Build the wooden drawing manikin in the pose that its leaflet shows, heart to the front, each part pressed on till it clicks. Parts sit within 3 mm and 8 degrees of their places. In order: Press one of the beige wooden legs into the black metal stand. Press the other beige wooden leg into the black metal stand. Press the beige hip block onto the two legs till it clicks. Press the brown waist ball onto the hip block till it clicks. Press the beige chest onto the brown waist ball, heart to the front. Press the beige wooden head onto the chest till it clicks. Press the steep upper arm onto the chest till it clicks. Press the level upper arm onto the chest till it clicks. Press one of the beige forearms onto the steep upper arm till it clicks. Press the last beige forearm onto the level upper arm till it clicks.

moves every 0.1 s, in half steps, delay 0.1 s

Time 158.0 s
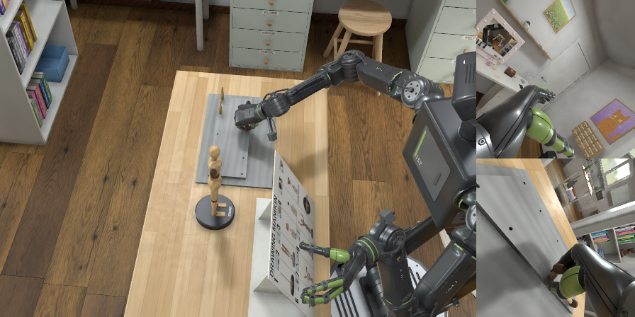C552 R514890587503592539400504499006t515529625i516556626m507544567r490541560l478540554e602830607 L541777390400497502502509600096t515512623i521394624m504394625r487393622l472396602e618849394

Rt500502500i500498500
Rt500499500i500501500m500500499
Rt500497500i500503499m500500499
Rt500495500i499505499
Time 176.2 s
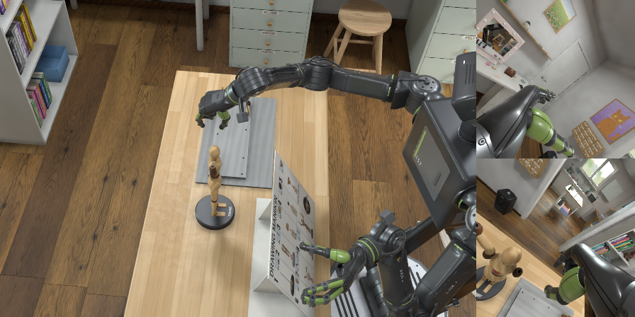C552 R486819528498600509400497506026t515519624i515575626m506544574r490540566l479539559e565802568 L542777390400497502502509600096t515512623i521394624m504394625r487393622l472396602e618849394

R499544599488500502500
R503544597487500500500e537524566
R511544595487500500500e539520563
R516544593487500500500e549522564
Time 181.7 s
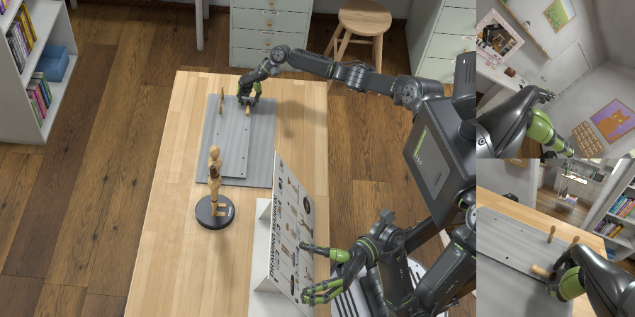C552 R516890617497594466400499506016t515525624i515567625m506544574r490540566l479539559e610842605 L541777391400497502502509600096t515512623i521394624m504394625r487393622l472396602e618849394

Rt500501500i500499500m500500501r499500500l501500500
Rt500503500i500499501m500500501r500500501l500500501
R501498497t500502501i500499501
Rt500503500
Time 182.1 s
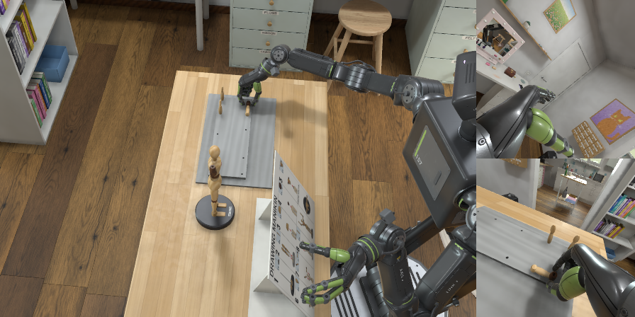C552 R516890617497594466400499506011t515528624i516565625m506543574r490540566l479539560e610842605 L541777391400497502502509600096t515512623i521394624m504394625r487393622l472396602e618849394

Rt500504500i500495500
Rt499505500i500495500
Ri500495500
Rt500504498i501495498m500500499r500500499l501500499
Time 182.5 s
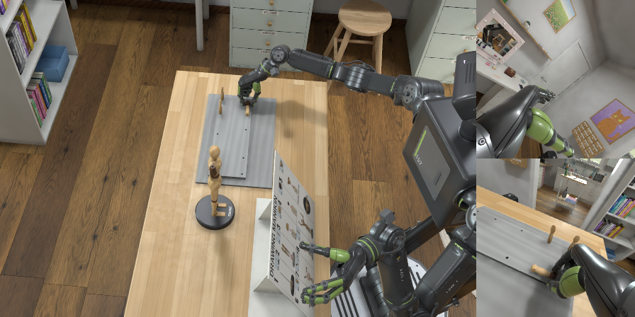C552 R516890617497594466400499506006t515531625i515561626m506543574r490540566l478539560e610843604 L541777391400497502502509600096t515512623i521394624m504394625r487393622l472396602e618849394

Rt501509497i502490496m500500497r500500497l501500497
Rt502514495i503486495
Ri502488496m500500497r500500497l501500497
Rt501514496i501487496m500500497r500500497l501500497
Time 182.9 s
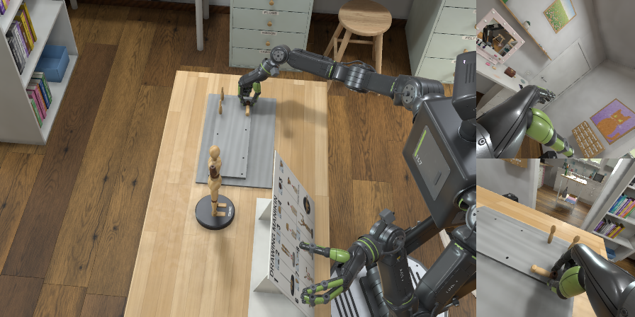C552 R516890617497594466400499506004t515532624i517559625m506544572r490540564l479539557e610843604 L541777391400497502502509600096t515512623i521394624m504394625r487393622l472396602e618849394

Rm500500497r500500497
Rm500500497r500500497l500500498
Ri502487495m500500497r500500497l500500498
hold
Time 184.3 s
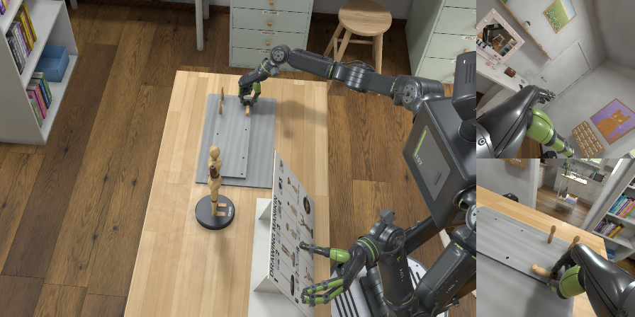C552 R516889617497594466400499506005t515532624i516559625m507545562r490542556l478541551e610842605 L541777390400497502502509600096t515512623i521394624m504394625r487393622l472396602e618849394

R503462497
R500450485
R495444470
R491444450502500499500
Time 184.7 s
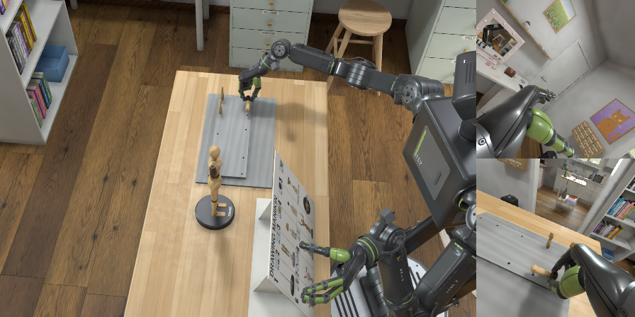C552 R516882616497594466400499506005t515532624i516559625m507545562r490543556l478542551e611840607 L541777391400497502502510600096t515512623i521394624m504394625r487393622l472396602e618849394

R487450437
R485454431
R483454432
R485454431
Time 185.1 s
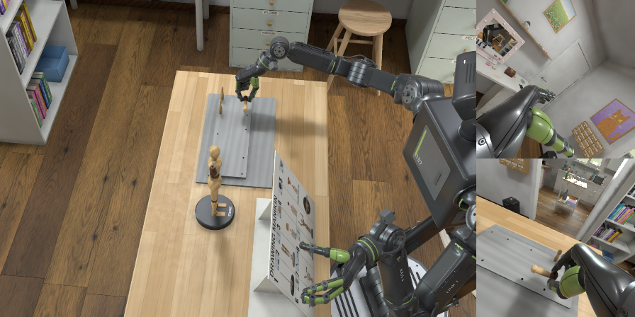C552 R512871604497594467400499506005t515532624i516559625m507545562r490543556l478542551e611839607 L541777390400497502501509600096t515512623i521394624m504394625r487393622l472396602e618849394

R485452431501500502500
R485454431
R484454434
R483454432502498499500
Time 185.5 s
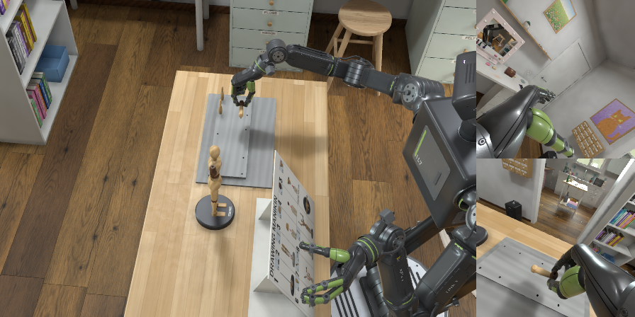C552 R509862589497595468400499506005t515532624i516559625m507545562r490543556l478542551e607838605 L541777391400497502501509600096t515512623i521394624m504394625r487393622l472396602e618849394

R483454432
R485454431
R486454433
R485454431502500499500t502514496i502488496
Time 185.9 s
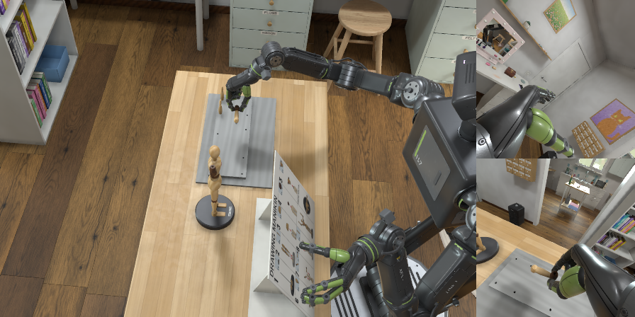C552 R504852575498595469400499506005t515532624i516559625m507545562r490543556l478542551e599837601 L541777390400497502501509600096t515512623i521394624m504394625r487393622l472396602e618849394

R485454431
R485454431
R483454432503500501500
R484454434
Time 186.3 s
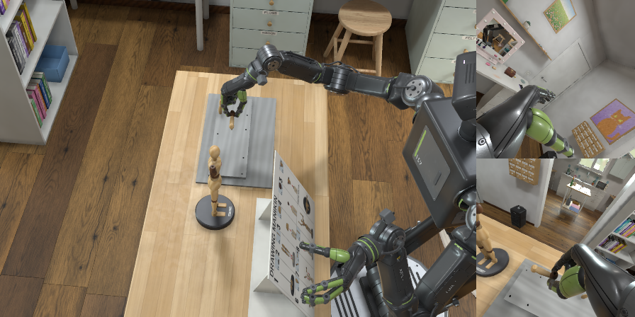C552 R501843560498595469400500505005t515533624i516559625m507545562r490543556l478542551e589835594 L541777390400497502501509600096t515512623i521394624m504394625r487393622l472396602e618849394

R486454433
R486454433
R485454431
R485454431502500499500
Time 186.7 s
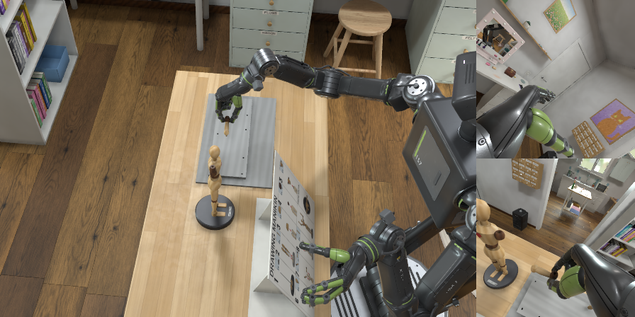C552 R497833545498596471400499505005t515533624i516559625m507545562r490543556l478542551e580831585 L541777390400497502501509600096t515512623i521394624m504394625r487393622l472396602e618849394

R486454433
R484454434
R484456436
R489462445
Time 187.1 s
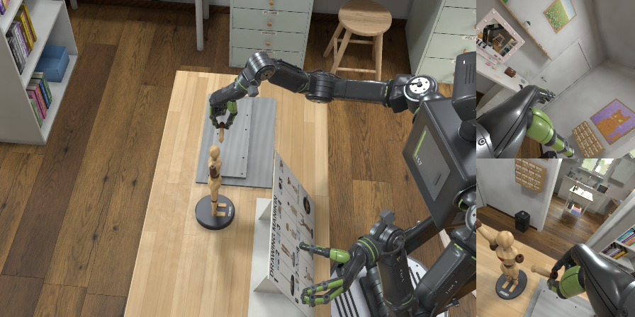C552 R493824531498596471400500505005t515533624i516559625m507545562r490543556l478542551e571824573 L541777390400497502501509600096t515512623i521394624m504394625r487393622l472396602e618849394

R493470458
R497482476501502502500
hold
R503498501500500500500
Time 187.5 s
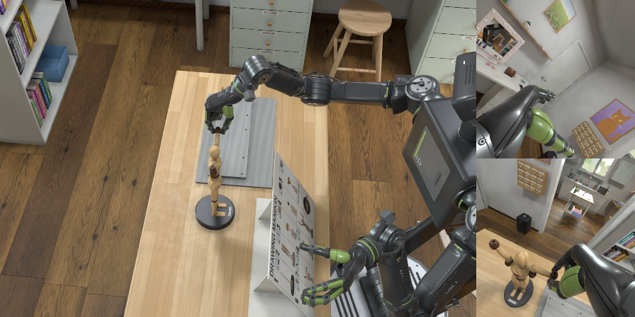C552 R490818521498596472400499506005t515533624i516559625m507545562r490543556l478542551e567819566 L541777390400497502502509600096t515512623i521394624m504394625r487393622l472396602e618849394

hold
hold
hold
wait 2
R503498501
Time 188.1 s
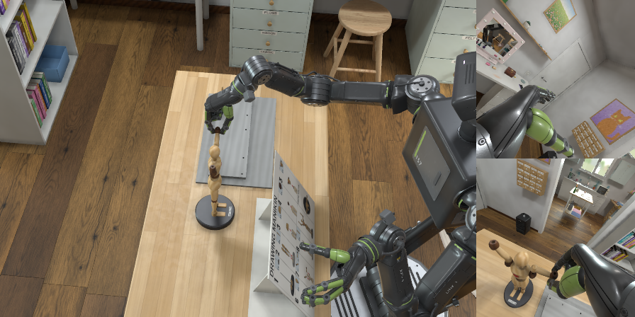C552 R490818521498596472400499506005t515533624i516559625m507545562r490543556l478542551e567819566 L541777390400497502502509600096t515512623i521394624m504394625r487393622l472396602e618849394

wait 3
R503504501497502499500
R503508501493504498500
R501508502491504499500
R501508502494504500500
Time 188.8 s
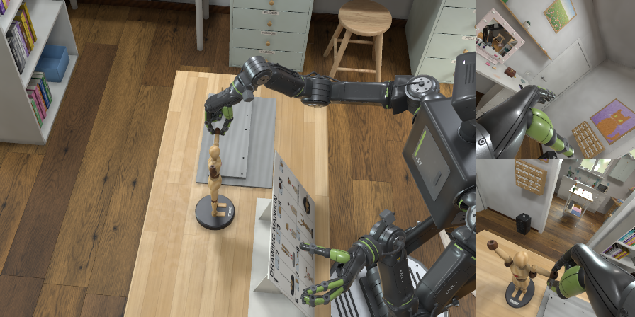C552 R490819521498595469400501508005t515533624i516559625m507545562r490543556l478542551e567820566 L542777390400497502502509600096t515512623i521394624m504394625r487393622l472396602e618849394

R503508501
R504508501
R503508501
R502508499
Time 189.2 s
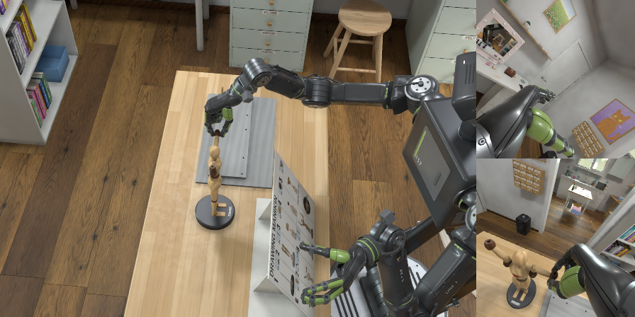C552 R490822522498594467400501509005t515533624i516559625m507545562r490543556l478542551e568822567 L541777390400497502502509600096t515512623i521394624m504394625r487393622l472396602e618849394

R502508499
R504508499
R504504501
R503500501
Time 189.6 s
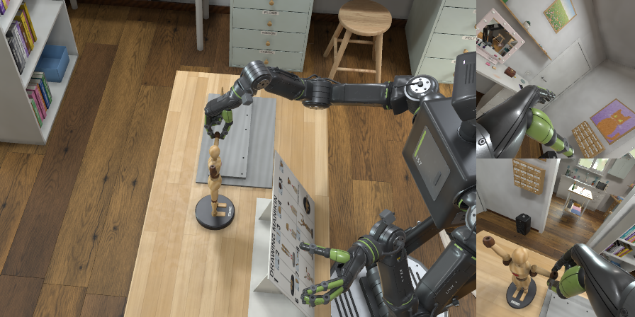C552 R490824521498594467400501509005t515533624i516559625m507545562r490543556l478542551e568823567 L541777390400497502502509600096t515512623i521394624m504394625r487393622l472396602e618849394

hold
R502500499
Rt502510497i501491497
Rt501504499i501497499
Rt500499500i500501500
Rt500497500i500503500
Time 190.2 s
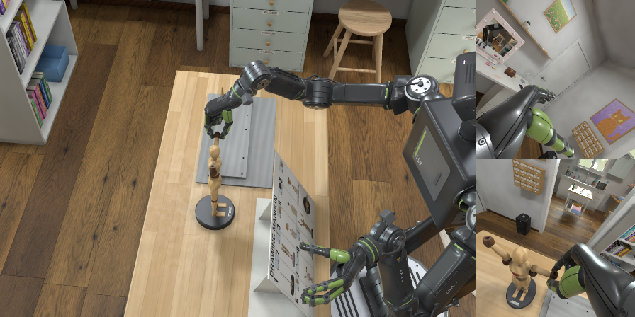C552 R490824522498594467400501509006t516532624i516560625m507545562r490543556l478542551e569824567 L542777390400497502502509600096t515512623i521394624m504394625r487393622l472396602e618849394

Rt499495500i499505500
Rt499490500i499511500m500499505r500498504l501498502
Rt500493500i500508500m500499504r500499503l500499503
Rt500496500i500505500m500499508r500498507l501498506
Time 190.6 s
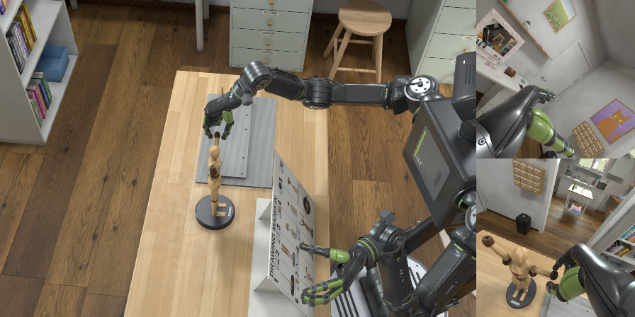C552 R490824521498594467400501509017t515524624i515569625m507544565r490542558l478541552e569824567 L541777390400497502502509600096t515512623i521394624m504394625r487393622l472396602e618849394

Rm500500506r500500504
Rm499500506r500500504l500500502
Rr500500502l500500502
Rm500500502r500500502
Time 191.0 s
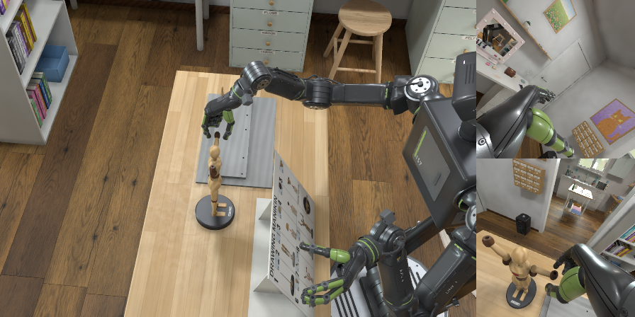C552 R490824522498594467400501509020t515522624i515571625m506543573r490541563l478540557e569824567 L542777390400497502502509600096t515512623i521394624m504394625r487393622l472396602e618849394

R504496499
R506480494r500499501l501500501
R510466484r500499501
R515474468
R522490456
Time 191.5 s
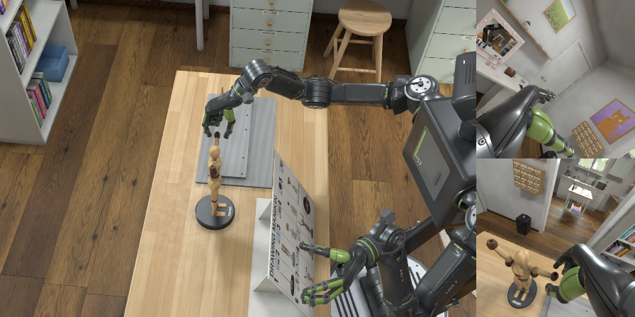C552 R491821520498594467400501509020t515522624i515572625m506543574r490540565l479539559e568822566 L541777390400497502502509600096t515512623i521394624m504394625r487393622l472396602e618849394

R523498453
R520498458
R513500475
hold
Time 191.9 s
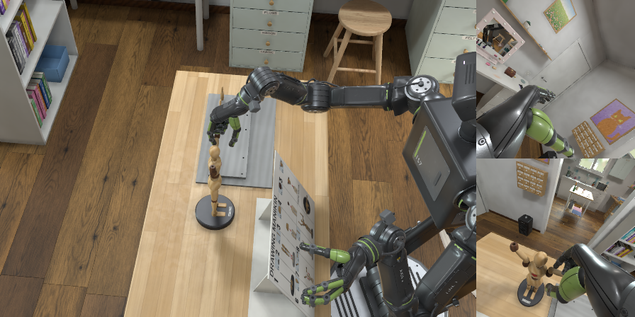C552 R495820510498594467400501509020t515522624i515572625m506543574r490540566l479539559e567823561 L542777390400497502502509600096t515512623i521394624m504394625r487393622l472396602e618849394

hold
hold
hold
hold
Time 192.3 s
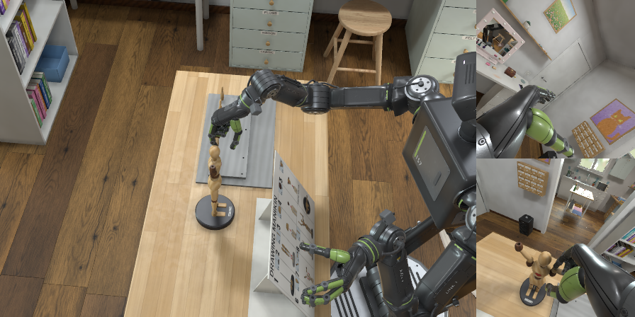C552 R495820509498594467400501509020t515522624i515572625m506543574r490540566l479539559e567823561 L541777390400497502502509600096t515512623i521394624m504394625r487393622l472396602e618849394

hold
R501498502
R501502504
R503506503
R503508501
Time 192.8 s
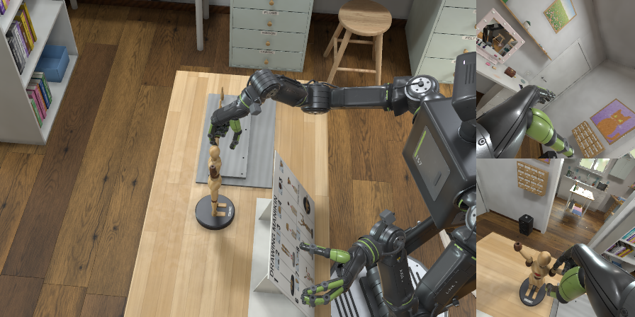C552 R495820510498594467400501509020t515522624i515571625m506543574r490540566l479539559e567823561 L542777390400497502502509600096t515512623i521394624m504394625r487393622l472396602e618849394

R503512501
R503514501
R502518499
R502520499
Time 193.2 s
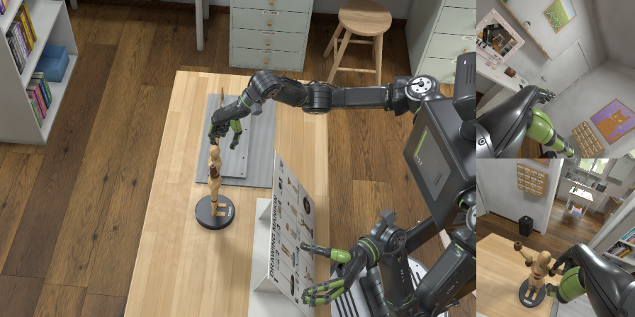C552 R495821510496594467400499509020t515522624i516571625m506544574r490540566l479539559e567824561 L542777390400497502502509600096t515512623i521394624m504394625r487393622l472396602e618849394

R502522499
R502524499i499501501
R502526499
R504530499
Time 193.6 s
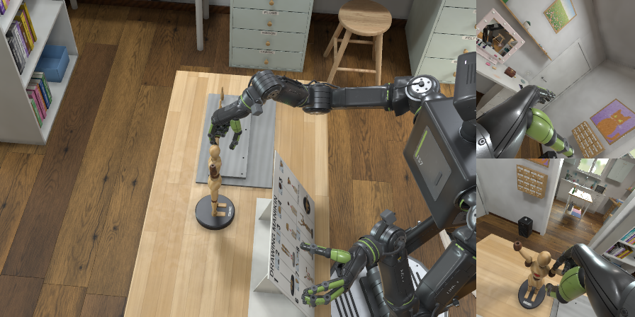C552 R495821510495594466400498510020t515522624i516570625m506544574r490540566l479539559e567824562 L542777390400497502502509600096t515512623i521394624m504394625r487393622l472396602e618849394

R504532499
R498500501500500500500i498503501
hold
R501500502
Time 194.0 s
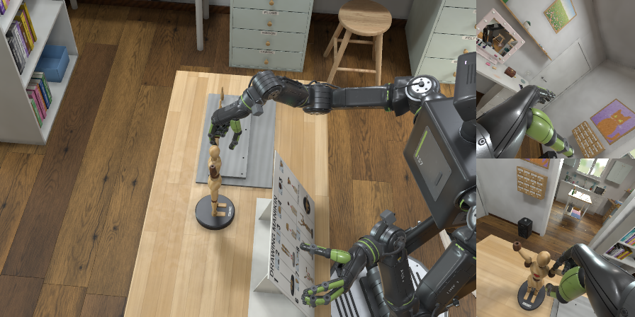C552 R494821510494594467401497510020t515522624i515572626m507544574r490540566l479539559e568825562 L542777390400497502502509600096t515512623i521394624m504394625r487393622l472396602e618849394

Ri500500499
Ri501499499
hold
hold
